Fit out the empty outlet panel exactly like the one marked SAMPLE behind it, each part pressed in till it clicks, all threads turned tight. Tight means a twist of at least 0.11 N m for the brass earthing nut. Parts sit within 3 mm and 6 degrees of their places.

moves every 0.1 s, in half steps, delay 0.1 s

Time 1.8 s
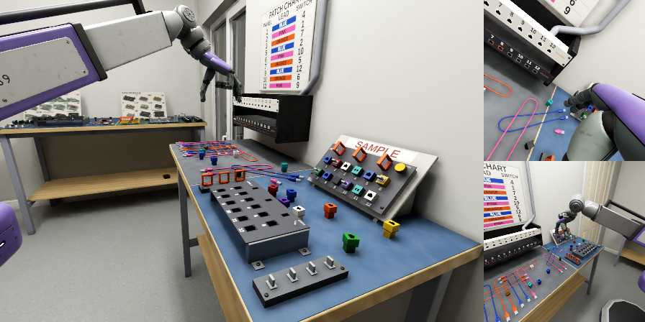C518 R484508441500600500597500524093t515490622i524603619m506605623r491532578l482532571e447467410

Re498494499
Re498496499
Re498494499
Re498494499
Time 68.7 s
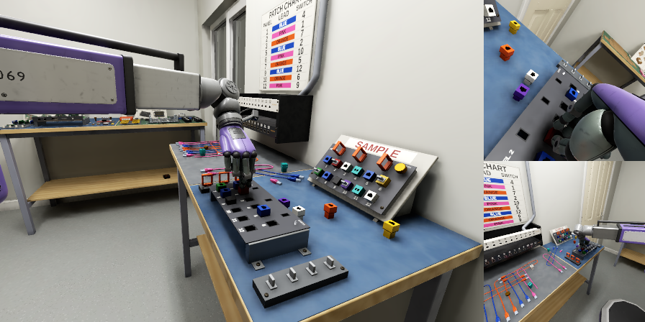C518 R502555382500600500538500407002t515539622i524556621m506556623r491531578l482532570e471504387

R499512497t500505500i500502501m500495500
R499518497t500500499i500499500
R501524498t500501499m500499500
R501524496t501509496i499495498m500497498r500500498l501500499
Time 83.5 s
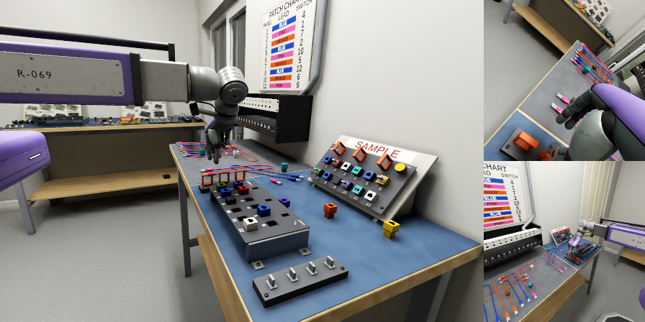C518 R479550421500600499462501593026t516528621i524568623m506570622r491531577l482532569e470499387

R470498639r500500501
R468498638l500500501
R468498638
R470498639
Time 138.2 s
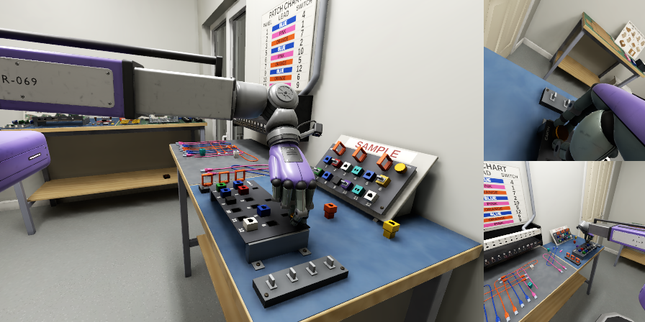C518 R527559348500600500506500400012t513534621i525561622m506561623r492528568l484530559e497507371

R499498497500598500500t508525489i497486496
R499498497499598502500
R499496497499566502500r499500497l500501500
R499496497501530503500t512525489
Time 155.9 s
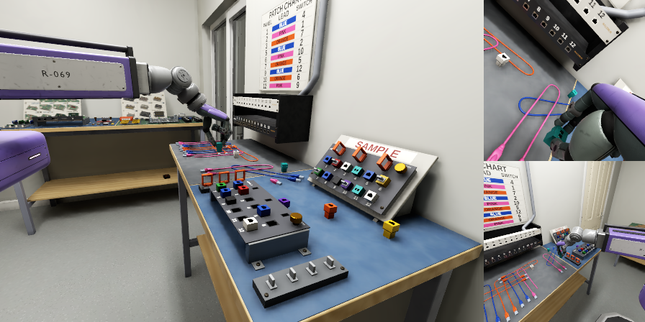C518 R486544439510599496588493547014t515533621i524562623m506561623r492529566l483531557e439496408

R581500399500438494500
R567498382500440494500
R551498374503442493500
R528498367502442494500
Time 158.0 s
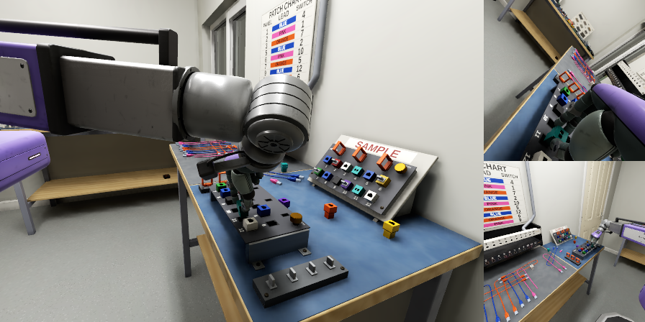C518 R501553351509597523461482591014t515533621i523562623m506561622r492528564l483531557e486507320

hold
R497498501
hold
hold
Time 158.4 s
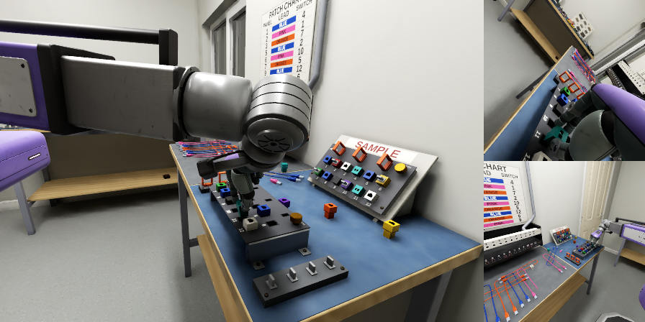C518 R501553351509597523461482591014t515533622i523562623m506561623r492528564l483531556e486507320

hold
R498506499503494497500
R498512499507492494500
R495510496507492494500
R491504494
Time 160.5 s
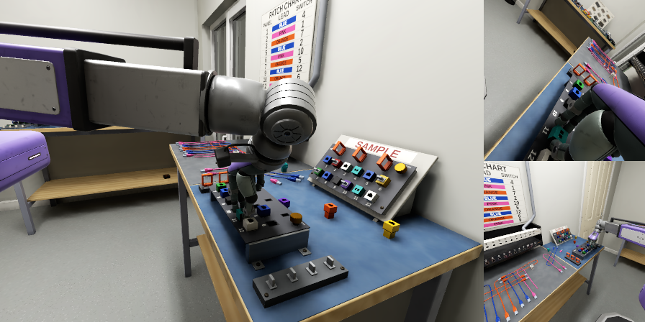C518 R501558352502600504459497591017t515531622i523564623m506563623r492528564l483531556e490507329

R500484500495504502500t500495500i500504500m500504500
R499472502492508503500t500495500
R499476502494506504500t500497500m500503500r499500502l500500502
Rr499500505l499500508
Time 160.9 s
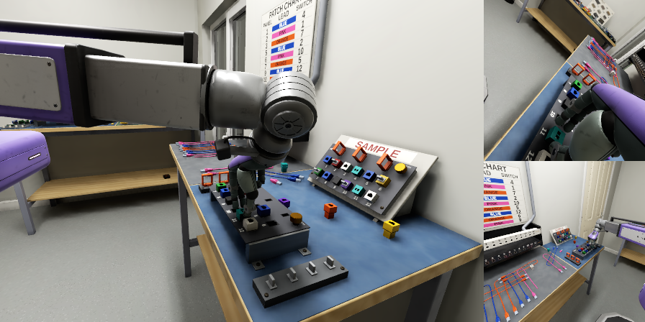C518 R501555353501600501462500592025t515527622i523567623m506567623r493528565l484531556e490503331

Rt500501500m500501500r499501508l499500506
Rl499501509
Rl500501506
Rt500503500i500497500m500496500r499502506l500502507
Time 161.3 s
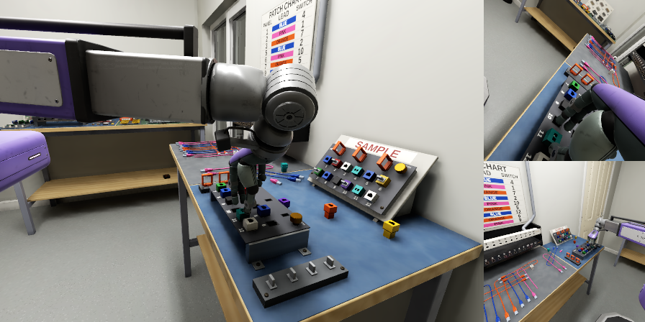C518 R501555353500600500462500592025t515527622i523568623m506568623r492529573l482531565e491503331

R499500497t500504500i500496500m500495500
Ri500496500m500495500
R499502497t500504501i500496500m500495500
Ri500496500m500495500l500500501
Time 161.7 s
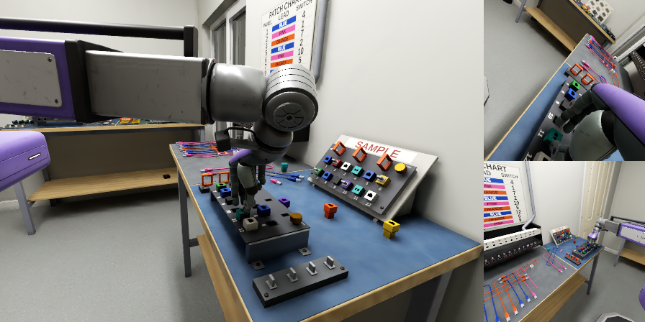C518 R501555352500600500462500592017t515531622i523564623m506563623r491531578l482532570e491503330

Rt500504500i500496499m500495500
Rt500505500i500496499m500495500
R498500499t500505500m500495500
Rt500505500i501500500m500495500
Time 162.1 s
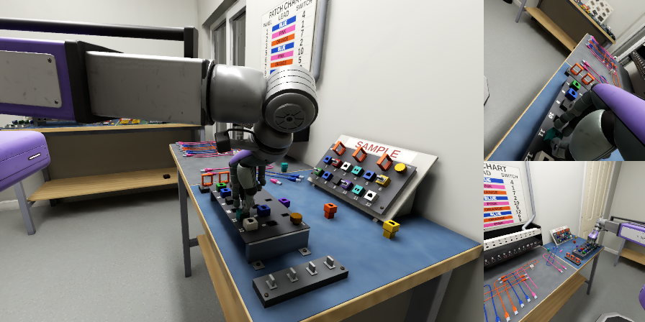C518 R501555352500600500462500592007t515535622i523559622m506556623r491531579l482532570e491504330

Rt500505500m500496500
R500504500t500505500m500497500
R500512500t500505500
R498518499t500500499i499500500
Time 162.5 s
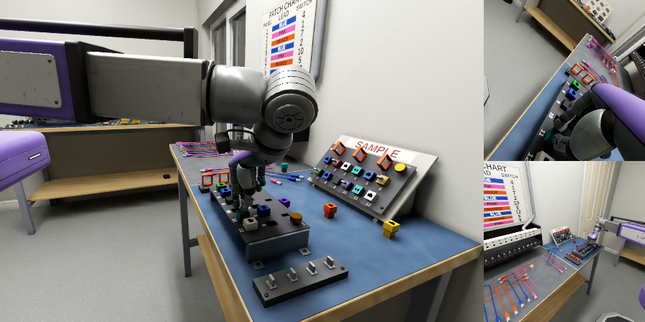C518 R501556352500600500462500592000t515540623i524559622m506552623r491531579l482532570e491504330

R498524499t501509496i499501500m500496498r500500498l501500499
R500524500r500499497l501500498
R500524500r500499496
Rt502509497l501499498
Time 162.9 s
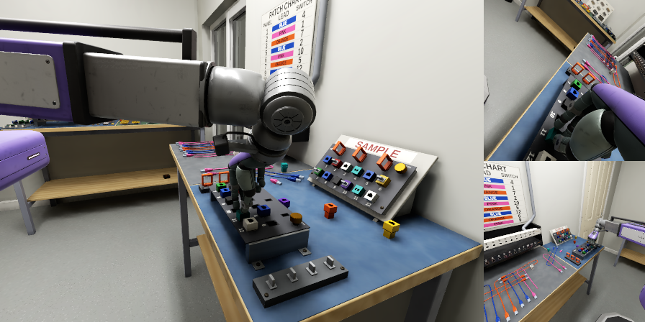C518 R501556352501600500462500592000t514540622i523560622m506550622r491531577l482532569e490505330

R501522503499500502500
R502500501500500500500
hold
R502502501r500500498
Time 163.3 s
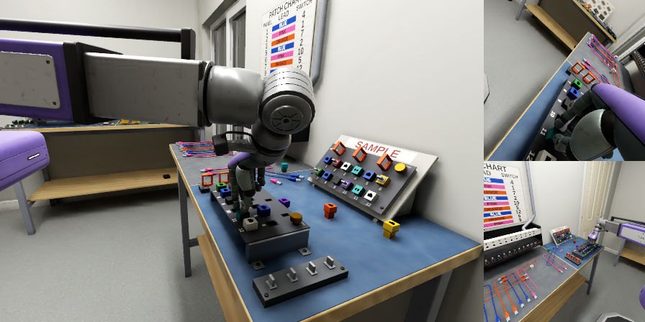C518 R502556352502600500462501592000t515541621i523560622m507550622r491530575l482531567e490504330

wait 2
R500502500
R500500500
R500498500
R498492499t500501499i500503501m500503500r500500499
R499484504t499490501i500509501m500513501r500500502l500501502
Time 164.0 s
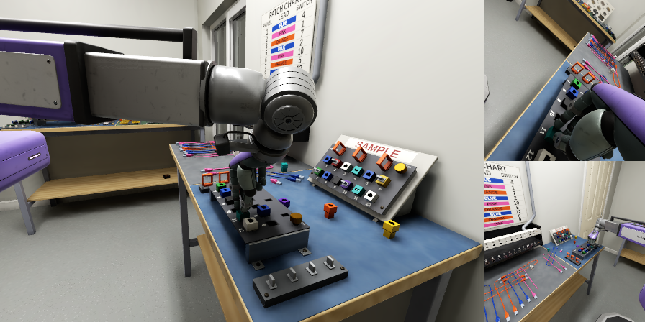C518 R502556352501600500462500592000t516542621i523560622m507550623r491530575l482531567e490504330

R497480529t499480501i500512501m501519501r500501503
R496482563t499481501i500510500m500519500l500501502
R494488601l500501502
R493494624500502500500t500495500l500501502
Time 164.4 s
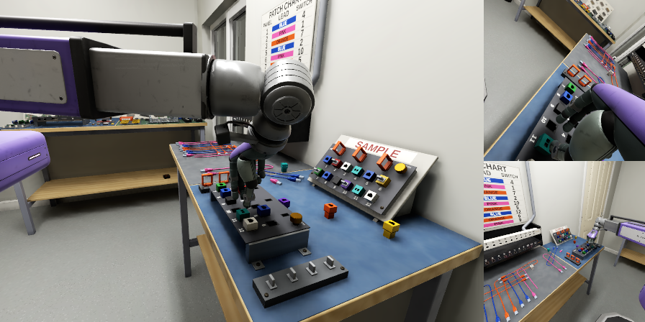C518 R501553360501600500462500592031t515525622i523572623m507570623r491531578l482532569e490501339

R491498636
R490498638502502501500
R490498638
R492498637
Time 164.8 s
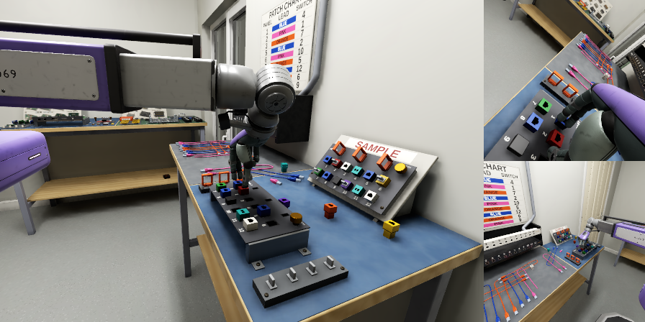C518 R500552386501600499463501593036t515522622i523573623m507573623r491531578l482533570e489501361

R492498637
R492498639502502501500
R492498639
R492498639
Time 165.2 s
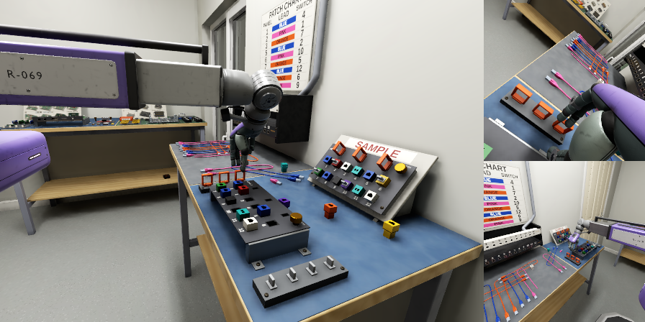C518 R499552413500600499463501593036t515522622i523573623m507573623r491531578l482533570e488501384

R492498639503502499500
R490498638
R491498636503502499500
R492498637
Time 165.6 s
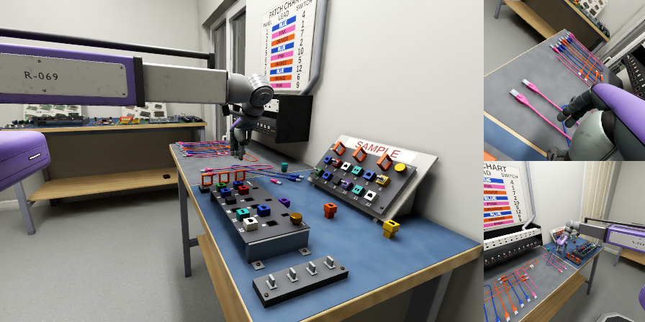C518 R497552440500600499464501593036t515522622i523573623m507573623r491531578l482533570e488501407

R492498637504502501500
R492498637
R492498637503502499500
R492502637503502499500
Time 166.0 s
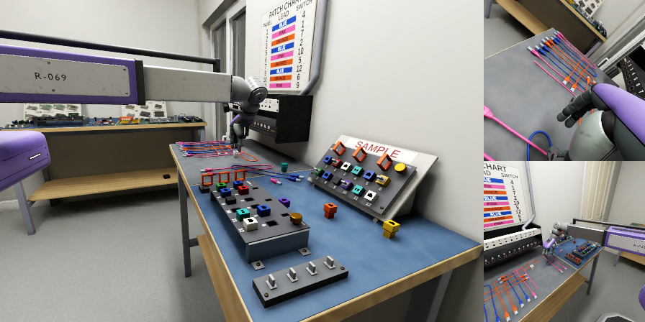C518 R496552467499600499465500594036t515522622i523573623m507573623r491531578l482533570e489501431

R492516626
R492532611502502501500
R496538580
R498536549
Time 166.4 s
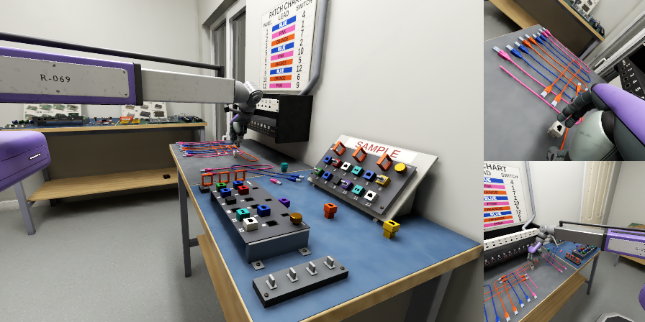C518 R494557491499600499466500594036t515522622i523573623m507573623r491531578l482533570e489506451

R498522521
hold
hold
R499498497
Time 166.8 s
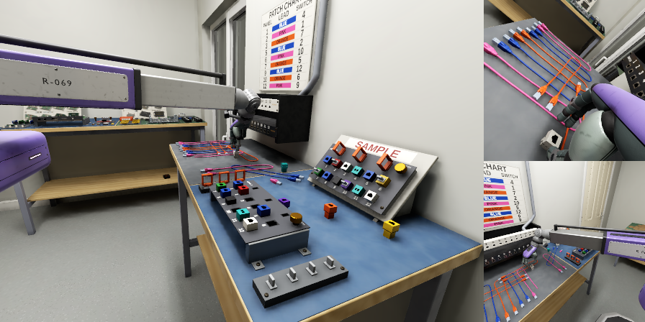C518 R494561496499600500466500594036t515522622i523573623m507573623r491531578l482533570e489508454

hold
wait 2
R500496496
hold
R500496496
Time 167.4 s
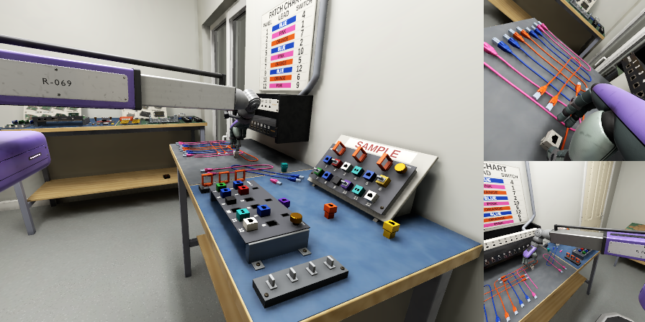C518 R494561496499600500466500594036t515522622i523573623m507573623r491531578l482533570e489509454

hold
R499496497
hold
R499502497501502498500t500505500i500498500m500497500
R501512498501504498500t500507500i500496500m500495500
R501520498500506500500i500496500
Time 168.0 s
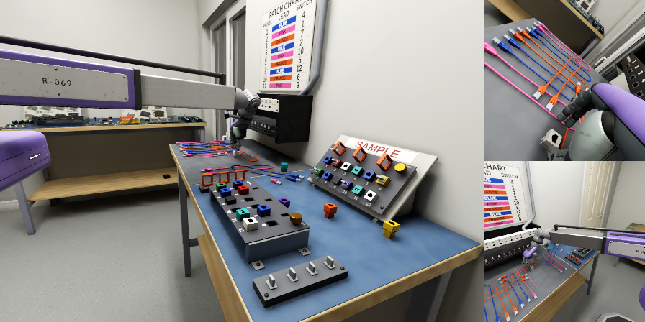C518 R494561495500600500467500594033t515524622i523572623m507572623r491531578l482533570e488509453

R501520498500504500500t500505500i500496500m500495500
R499514497t500505500i500496500m500495500
R499506497i500496500m500495500
Rt500505500i500496500m500495500
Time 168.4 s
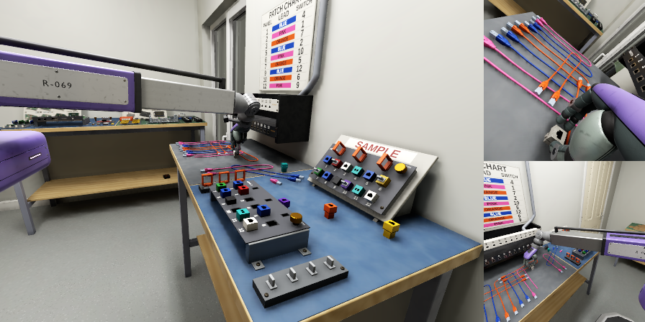C518 R495565495500600500469500595020t515531622i523567623m507565623r491531578l482533570e488512453

Rt500505500i500495500m500495500
Rt500500499i500495500m499500500
Rt500503499i500499500m499498499
R499490497t501510496i499497499m499495498r500499498l501499499
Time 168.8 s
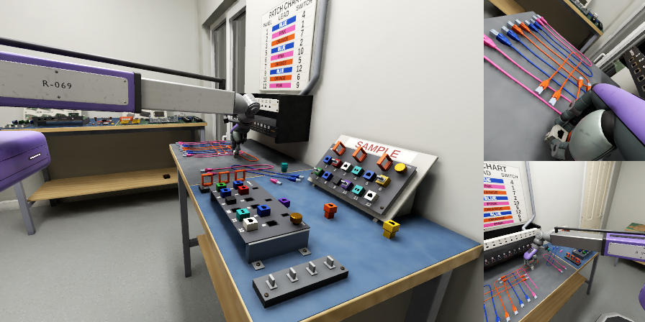C518 R495565495500600500469500595017t515531623i524563623m506563623r491531578l482533570e488512453

R499470497t502518494i499494499m500491497r500499496l501499496
R499450491500506500500t502520492i499491498m500490496l502499496
R501438477502520501500t502518493r500499496l502499496
R502432458503540503500m499489496r500499496l501500496
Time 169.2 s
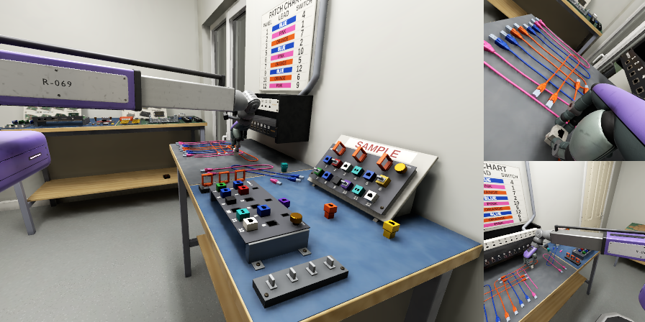C518 R495559495500600500471500596014t515534622i524564623m506563623r491531575l483532566e487506451

R505430435503556503500r500499496l501499496
R505434418503568503500r500499496l501499496
R506452405505574504500r500499496l501500496
R506470399505576504500
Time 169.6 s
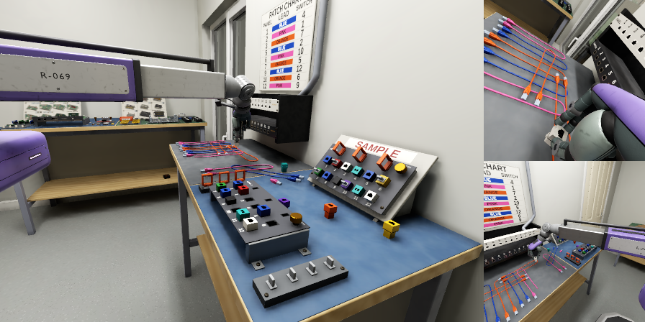C518 R496547482498600503509498600014t515534622i524563623m506562623r492529571l484530561e477496434

R507486397506578502500r500499496l500500498
R506496399506578502500r500499496l500500498
R506500399506578500500
R505500401504578500500r500500496
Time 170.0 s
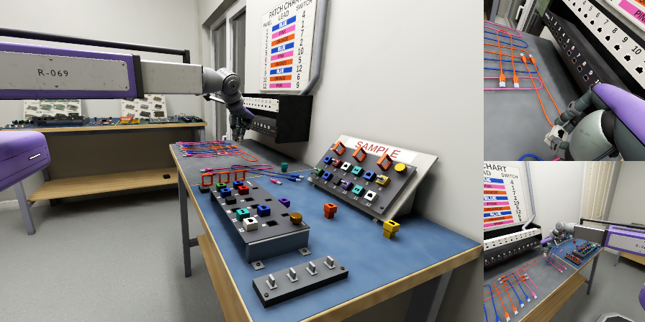C518 R497544463498600508558494581014t515534622i524563623m506562623r492528567l484531557e464496417

R505500403505580498500
R505500403505580498500
R504500405503580497500
R504500405503580497500
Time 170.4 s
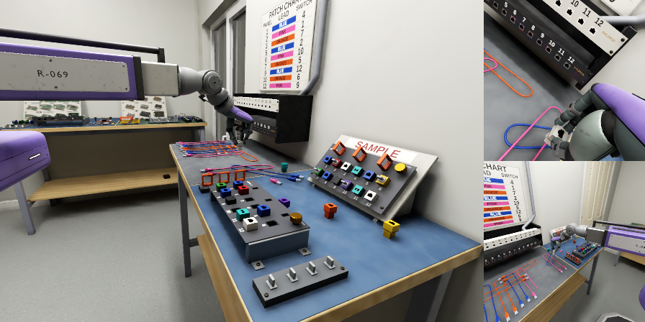C518 R499544444504599513591491540014t515534622i524563623m506562623r492528565l484531556e452497408

R506500405501580496500
R506500403501580496500
R506500403500580494500t500517493i498490497r500501498
R507500402500582494500
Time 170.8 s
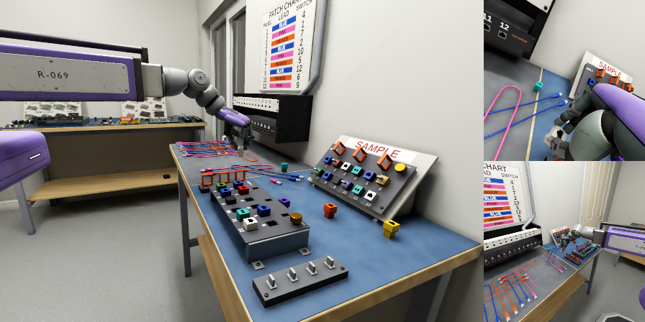C518 R500544426512599511599490488014t515534622i524563623m506562623r492528565l484531556e446498405

R506500403500580494500
R506500399500578496500
R508500395498578495500i499492498
R508500393498576495500
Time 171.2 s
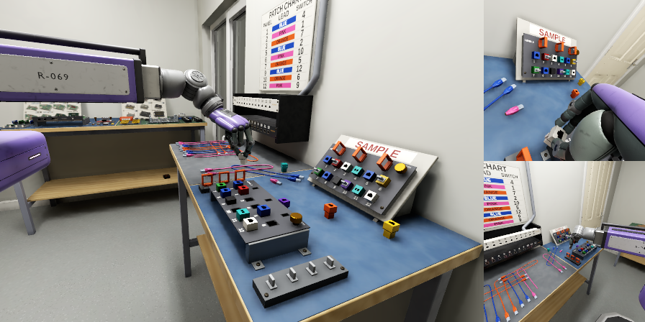C518 R501544407520598505579487440014t514533622i523563622m506562623r492529565l483531556e448499403

R510502390495576496500
R508510389497566497500
R508526389496546499500
R506538403498526499500
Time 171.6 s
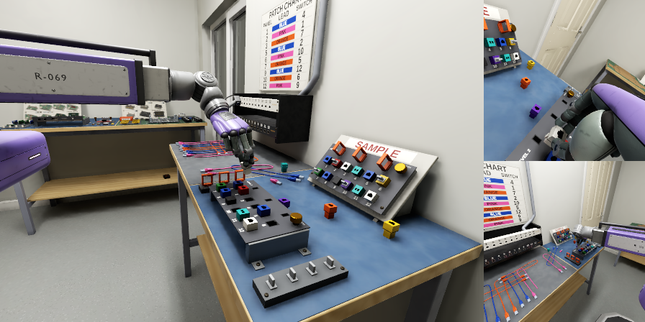C518 R503545386523597494543484411014t514534622i523563623m506562623r492529565l483531556e456501397

R505542429497512501500
R504534458
hold
hold
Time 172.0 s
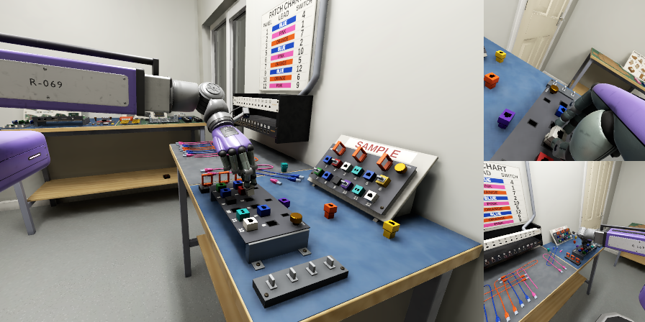C518 R504553374523597491536484408014t514534622i523563623m506562623r492529565l483531556e457507390

hold
R497502497496500500500
R498504495494500500500
R497508497
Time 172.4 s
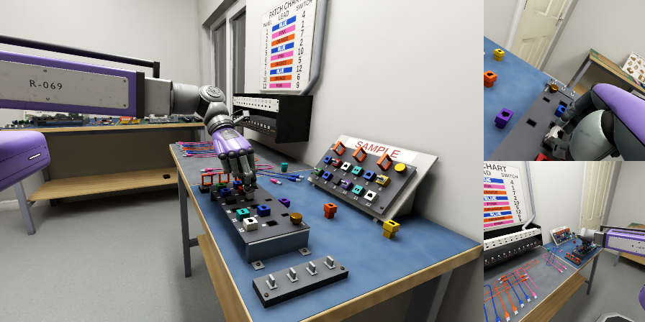C518 R504553373522597489536481409014t514534622i523563623m506562623r492529565l483531556e457508391

R499508497
R495506496
R491502494
R492502499
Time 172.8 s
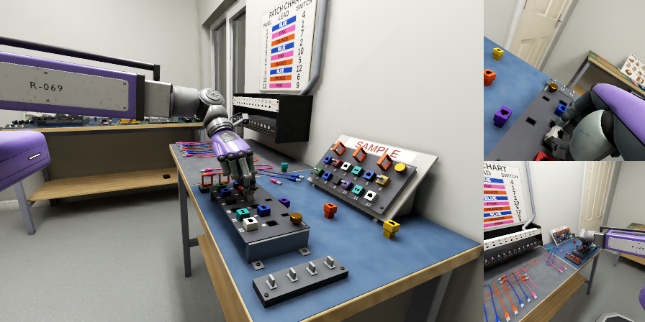C518 R503554373523597488536480409014t514534622i523563623m506562623r492529565l483531556e457509391

R494504504501500503500
R502504501506500513500t501516494i499491498m500489495
R510506496511500526500
R516508491514500534500
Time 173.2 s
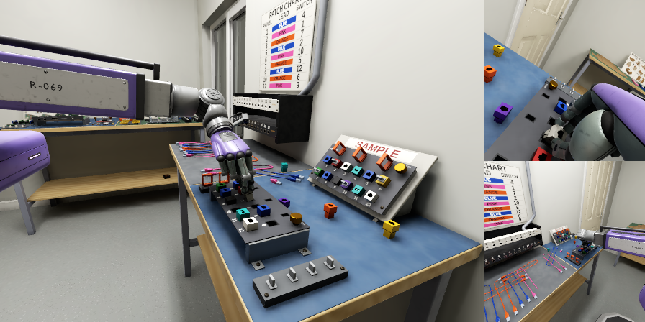C518 R503555373516598491537486408014t515533622i523562623m506562623r492529565l483531556e460507390

R519510490514500534500
R513512494510500523500
hold
hold
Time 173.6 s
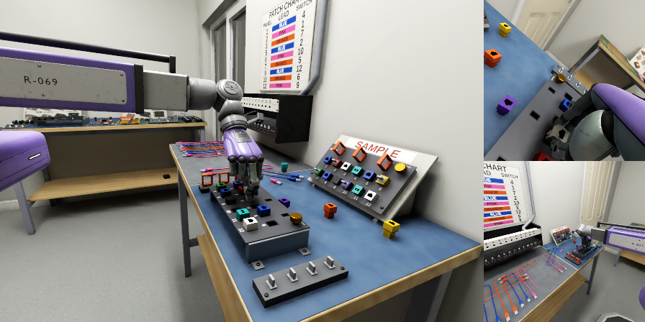C518 R505556373500600497539498408014t515532622i523562623m506561622r492529565l483531556e468504388

R499504497
hold
R499500497
R499494497
